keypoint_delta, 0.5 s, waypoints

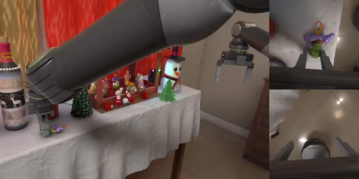R 428 218 801, 0 100 0, 100 0 -5, 110. L -295 390 607, 0 100 0, 62 0 -79, 32. Camera 1170, 2 33 94, 100 -7 0

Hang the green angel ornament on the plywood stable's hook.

R500500500500500500500500500 L511431476495501542515495515
